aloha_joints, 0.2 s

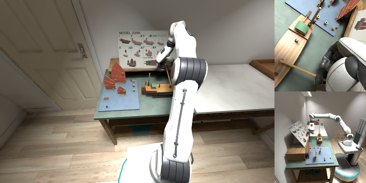R joints 18 35 58 -21 104 -132, 673 -194 168, -2 -44 -90, 19 88 -43, 13, tips 24 42 154, 25 91 157, 9 62 105, -14 57 94, -30 55 85. Torso joints 382. Base. Head -8 47. Camera 21 145 648, 67 -9 -73, -14 -99 0
[0.320, 0.607, 1.004, -0.362, 1.809, -2.295, 0.09, 0.024, 0.042, 0.154, 0.025, 0.091, 0.157, 0.009, 0.062, 0.105, -0.014, 0.057, 0.094, -0.030, 0.055, 0.085, 0.382, 0.000, 0.000, 0.000, -0.140, 0.822]

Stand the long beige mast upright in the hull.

[0.329, 0.609, 1.026, -0.347, 1.779, -2.296, 0.09, 0.024, 0.042, 0.154, 0.024, 0.090, 0.157, 0.009, 0.062, 0.105, -0.014, 0.057, 0.093, -0.030, 0.056, 0.085, 0.382, 0.000, 0.000, 0.000, -0.140, 0.821]
